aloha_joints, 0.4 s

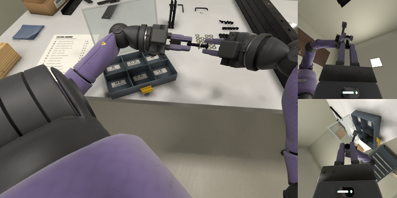R joints 66 -6 -44 71 -106 62 -102, 426 193 166, 6 90 -43, -44 -36 -82, 14. L joints 3 44 22 104 -57 59 74, 392 239 163, 63 -77 -1, 60 49 63, 12. Torso joints 258. Camera 109 56 404, 34 41 -85, 76 -65 0
[0.048, 0.768, 0.381, 1.816, -0.995, 1.022, 1.292, 0.17, 1.146, -0.109, -0.761, 1.243, -1.850, 1.087, -1.787, 0.20, 0.258]

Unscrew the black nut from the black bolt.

[-0.043, 0.939, 0.295, 1.815, -0.767, 0.875, 2.069, 0.03, 1.146, -0.109, -0.762, 1.241, -1.850, 1.086, -1.790, 0.00, 0.258]
